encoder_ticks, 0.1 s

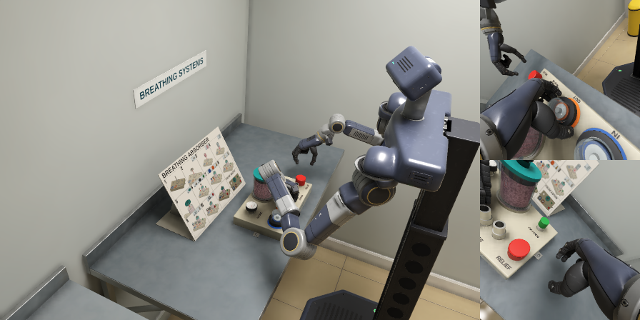R joints 96 45 -94 118 46 -69 2, 413 -280 929, 0 1 -100, 97 25 0, 50, tips 15 14 124, 24 79 125, 7 80 125, -9 40 66, -21 39 59. L joints 27 42 -68 88 -108 85 119, 390 -1 895, 0 0 -100, 33 95 0, 72, tips 15 -3 124, 21 -90 125, 4 -90 126, -13 -91 121, -28 -91 109. Torso joints 629. Base. Camera 51 1197 1928, 35 -75 -56, -90 -44 3
3145,2556,978,3387,2574,1258,2071,50,15,14,124,24,79,125,7,80,125,-9,40,66,-21,39,59,2356,2526,1269,3052,822,3021,3399,72,15,-3,124,21,-90,125,4,-90,126,-13,-91,121,-28,-91,109,629,0,0,2048

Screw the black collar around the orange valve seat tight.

3144,2556,980,3387,2574,1257,2072,50,15,14,124,24,79,125,7,79,125,-10,40,65,-21,39,58,2433,2424,1251,3172,643,2957,3644,72,15,-3,124,21,-90,125,4,-90,126,-13,-91,121,-27,-93,108,628,0,0,2048
